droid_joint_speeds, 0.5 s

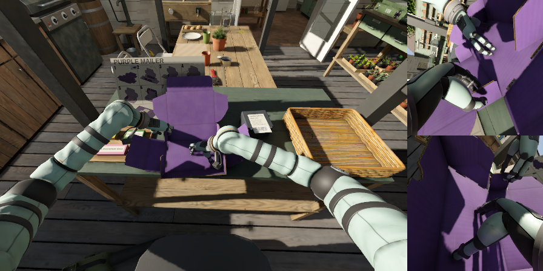R joints 50 29 -56 94 66 -64 22, 469 10 12, 1 1 -100, 51 86 2, 81, tips 14 -10 103, 18 85 105, 4 93 104. L joints 41 43 -29 93 92 -74 -38, 545 166 82, 37 2 -93, -9 100 -1, 21, tips 12 -22 104, 18 -56 105, 4 -55 105. Torso joints 257. Base. Head 0 45. Camera 128 1 579, 63 0 -78, 0 -100 0

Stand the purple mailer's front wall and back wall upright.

[0.00, 0.00, 0.00, 0.00, 0.00, 0.00, 0.00, 0.11, -0.001, -0.024, -0.005, 0.000, 0.018, -0.004, 0.000, 0.010, -0.001, 0.01, -0.02, 0.00, -0.06, 0.00, 0.02, -0.05, 0.91, 0.000, -0.006, 0.000, 0.000, 0.013, 0.000, 0.000, 0.013, 0.000, 0.000, 0.000, 0.000, 0.000, 0.00, 0.00]
